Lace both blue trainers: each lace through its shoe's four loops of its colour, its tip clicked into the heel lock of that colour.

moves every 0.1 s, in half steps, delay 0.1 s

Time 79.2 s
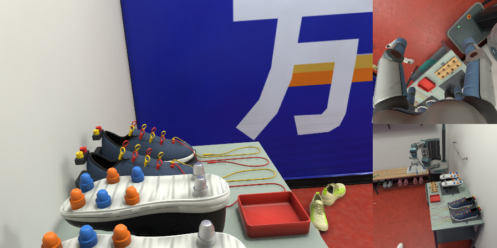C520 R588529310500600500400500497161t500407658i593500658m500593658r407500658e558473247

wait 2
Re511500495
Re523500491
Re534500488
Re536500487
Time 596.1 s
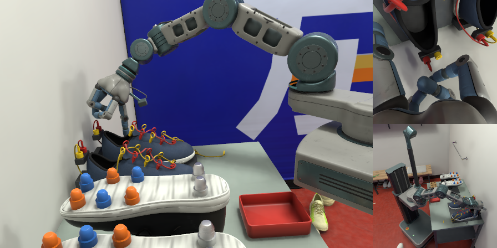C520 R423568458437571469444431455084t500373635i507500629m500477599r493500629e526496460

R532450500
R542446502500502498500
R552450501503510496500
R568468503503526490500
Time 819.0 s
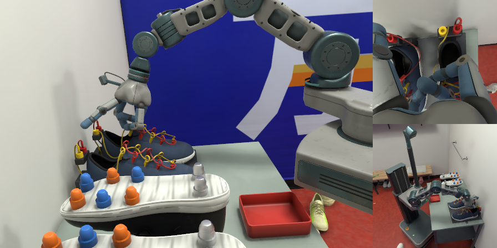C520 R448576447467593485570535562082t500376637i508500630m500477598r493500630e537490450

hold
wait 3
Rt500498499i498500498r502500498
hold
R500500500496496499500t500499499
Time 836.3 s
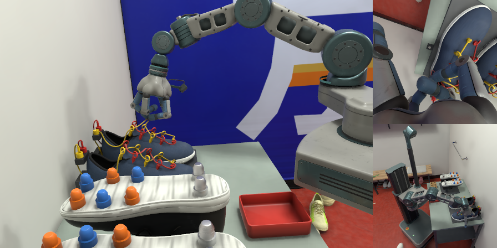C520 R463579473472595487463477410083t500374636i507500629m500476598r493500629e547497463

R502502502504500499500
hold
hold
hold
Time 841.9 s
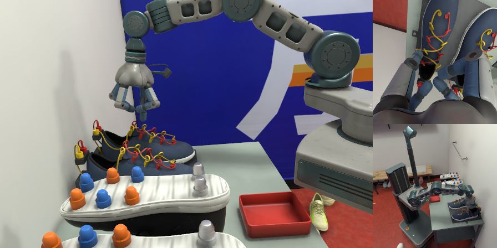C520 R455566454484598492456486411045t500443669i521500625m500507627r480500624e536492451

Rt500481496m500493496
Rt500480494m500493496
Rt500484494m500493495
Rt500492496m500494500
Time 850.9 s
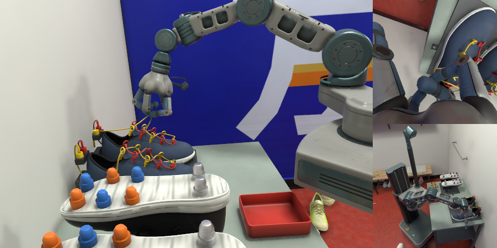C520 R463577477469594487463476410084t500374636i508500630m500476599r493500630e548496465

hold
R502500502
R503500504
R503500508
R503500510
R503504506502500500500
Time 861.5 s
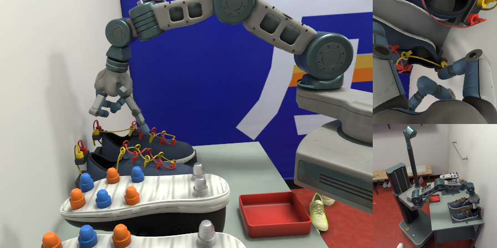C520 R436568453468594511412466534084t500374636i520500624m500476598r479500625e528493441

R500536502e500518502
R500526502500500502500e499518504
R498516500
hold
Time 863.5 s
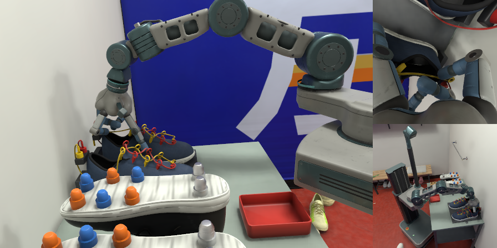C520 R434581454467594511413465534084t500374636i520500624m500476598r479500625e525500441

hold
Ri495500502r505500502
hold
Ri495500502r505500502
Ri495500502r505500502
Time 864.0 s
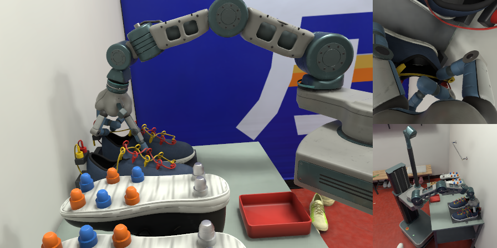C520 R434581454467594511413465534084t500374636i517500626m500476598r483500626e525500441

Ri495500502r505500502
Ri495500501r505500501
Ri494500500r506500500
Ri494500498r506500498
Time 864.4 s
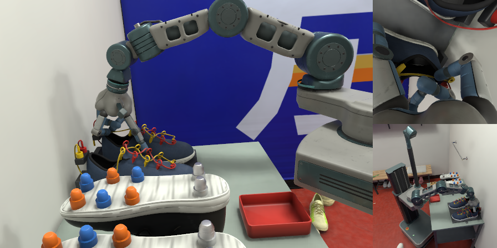C520 R434581454467594511413465534084t500374636i511500628m500476598r488500628e525500441

Ri493500498r507500497
Ri493500497r507500496
Ri493500496r507500496
Ri493500495r507500495
Ri493500494r507500494
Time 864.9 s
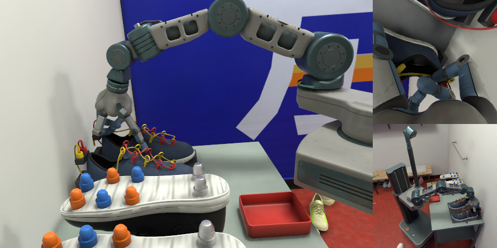C520 R434581454467594511413465534084t500374636i507500629m500476598r492500629e525500441

R500496500r508500494
R500494500i492500494
R500490500
R500488500
R500488500i492500493
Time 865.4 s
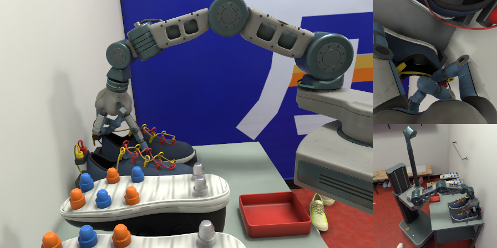C520 R434580454467594511413465534084t500374636i507500629m500476598r493500629e525500441

R500488500
R500490500
R500492500
hold
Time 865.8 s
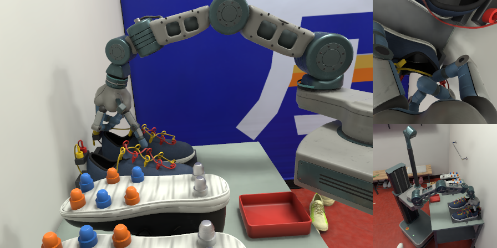C520 R434577454467594511413465534084t500374636i507500629m500476598r492500630e525499441

hold
hold
hold
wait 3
R500496500
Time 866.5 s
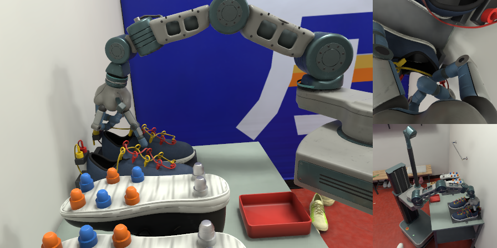C520 R434577454467594511413465534084t500374636i507500629m500476598r492500630e525498441

R500492502
R500486502502500502500
R498482500501500504500
R498480500501500504500
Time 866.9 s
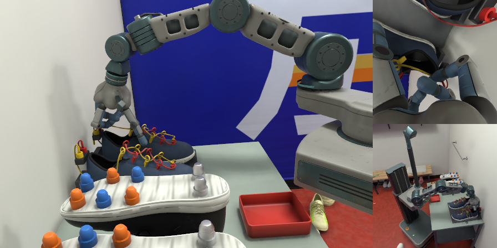C520 R434575454466593512413464534084t500374636i507500629m500476598r492500630e526498441

R498478502501500504500
R498478502
R498478500501500504500
R498478500501500504500
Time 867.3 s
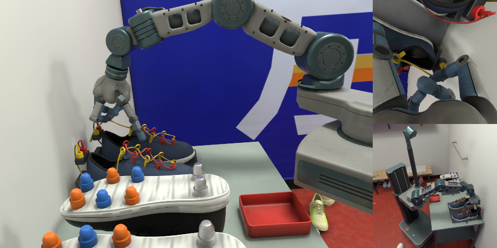C520 R433570454463592513414461533084t500374636i507500629m500476598r492500630e527496440

R500476500501498504500
R498476502501498504500
R498474500501498504500
R498474500502498502500
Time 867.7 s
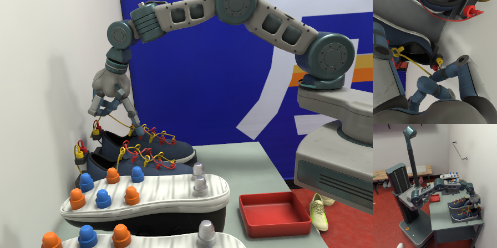C520 R432565454460591513415458532084t500374636i507500629m500476598r492500630e529493440

R498474500502496502500
R498472502501496504500
R498474502501496504500
R500474500501496504500
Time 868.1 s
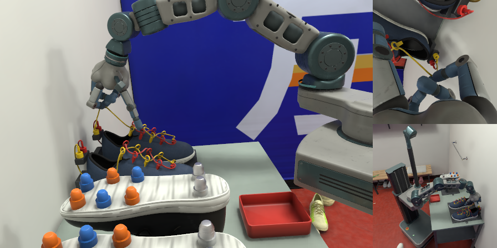C520 R432559454457590513415455529084t500374636i507500629m500476598r492500630e531491440

R501474496502494502500
R505472495502490500500
R509472491502486500500
R513472490502484498500
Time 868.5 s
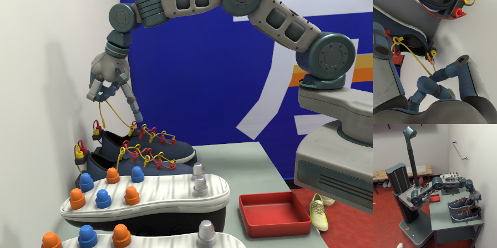C520 R432554453456589512414454524084t500374636i507500629m500476598r492500630e533489440

R518472488503482496500
R518474488503480496500e515492506
R515476490503482496500
R513482494503486496500
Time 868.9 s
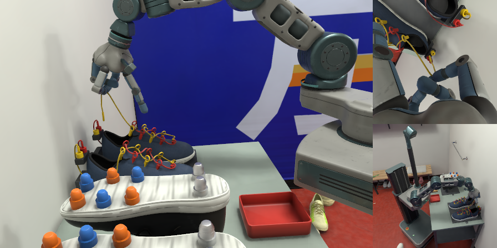C520 R436548451456589508411455511084t500374636i507500629m500476598r492500630e536486441

R507488495502490498500
hold
R502498500
hold
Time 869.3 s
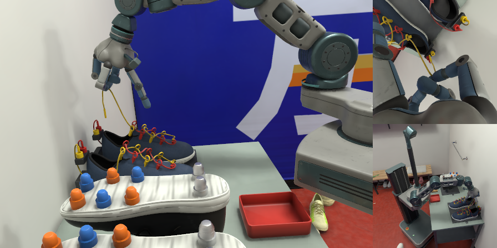C520 R437546450456590506410456505084t500374636i507500629m500476598r492500630e538485442

hold
hold
hold
hold
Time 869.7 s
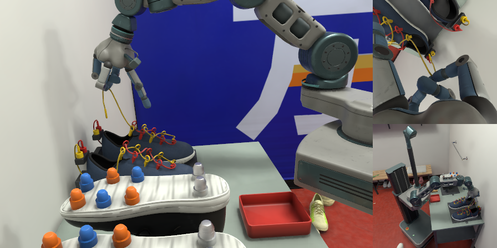C520 R437546450456590506410456505084t500374636i507500629m500476598r492500630e538485442

hold
hold
R501498496503494496500
R503494490505484495500
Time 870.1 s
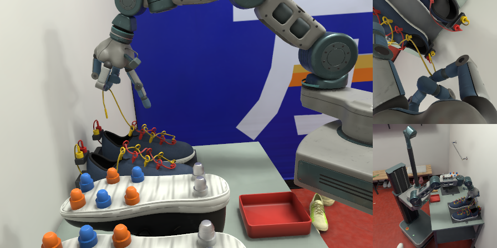C520 R438546450457590506410456505084t500374636i507500629m500476598r492500630e538485442

R504490482509472491500
R507488475514462488500
R508486473518454486500
R510486471522452487500
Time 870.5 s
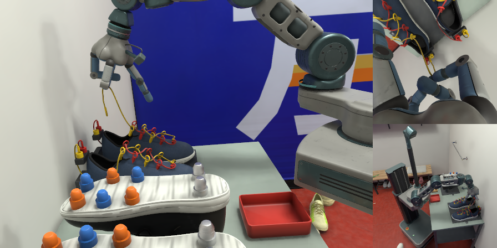C520 R439544446462592504409464480084t500374636i507500629m500476598r492500630e536484440

R512484473524450489500
R514484472521450491500
R520486474519448490500
R527488477517448490500
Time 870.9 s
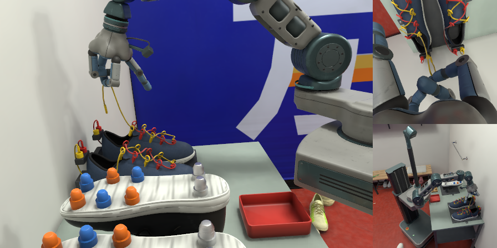C520 R442541440467594506421476443084t500374636i507500629m500476598r492500630e535482436

R537488481513448490500
R543488483511448489500
R545488484511446489500
R543490481513446490500
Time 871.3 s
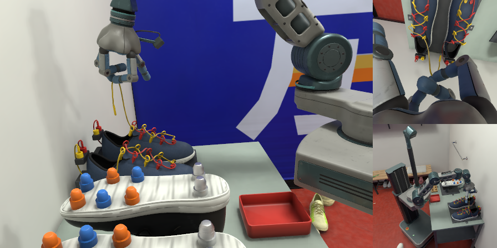C520 R450538436472596504448488415084t500374636i507500629m500476598r493500630e539478435

R543490483515448490500
R545490484515448492500
R544490486513448494500
R546490490513448494500
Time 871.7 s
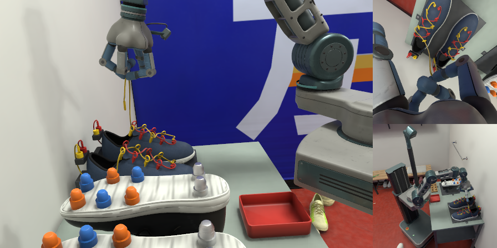C520 R459536432476597504485501401084t500374636i507500629m500476598r493500630e546474434

R545492494511450493500
R546496500509450491500
R548498504509452491500
R548498506509452491500
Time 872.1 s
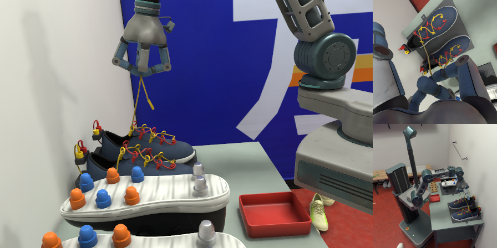C520 R469535432479598504523509403084t500374636i507500629m500476598r493500630e554470435

R548498504509452493500
R548498506509454493500
R546498506509454493500
R542498505509458495500
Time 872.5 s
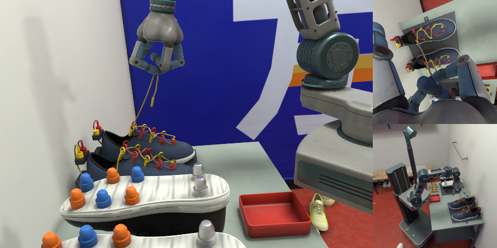C520 R479534433482598504555513418084t500374636i507500629m500476598r493500630e562467436

R532500504506468497500
R522500503504480499500
R510500501502490498500
hold
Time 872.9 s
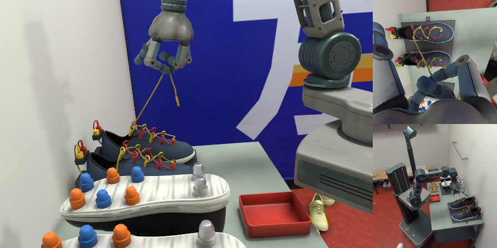C520 R486534434483598504571515432084t500374636i507500629m500476598r493500630e568465437

hold
hold
hold
hold
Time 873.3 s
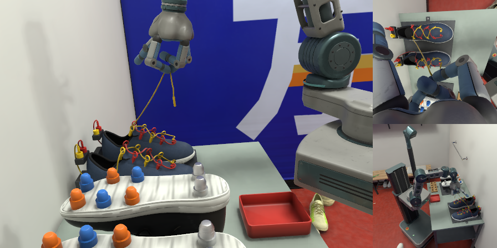C520 R486534434484599505572515432084t500374636i507500629m500476598r493500630e568465437

hold
hold
hold
hold
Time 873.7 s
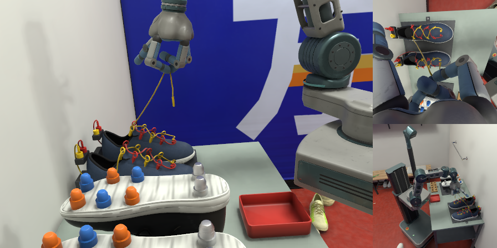C520 R486534434484599505572515432084t500374636i507500629m500476598r493500630e568465437

hold
hold
R506506503500496498500
R514512504500492498500
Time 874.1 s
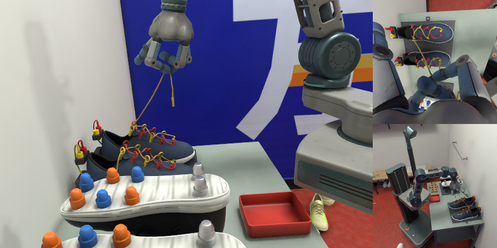C520 R486534434484599505572515432084t500374636i507500629m500476598r493500630e568465437

R525522507501484496500
R535530511501476492500
R544540516501470490500
R548546516501468490500
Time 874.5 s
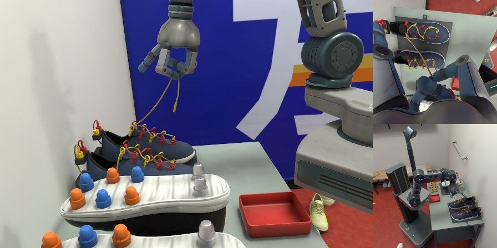C520 R492540436487599503581512443084t500374636i507500629m500476598r493500630e570465438

R549550514501468490500
R545554512501470492500
R539560509501474496500e517508508
R533562508502476500500
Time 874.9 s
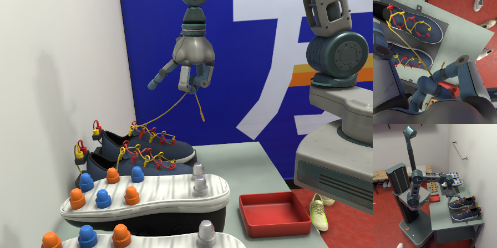C520 R501551439493600502593507463084t500374636i507500629m500476598r493500630e575464440

R531564506502478502500
R526564503500480502500
R522560503500484502500
R518556502500486502500
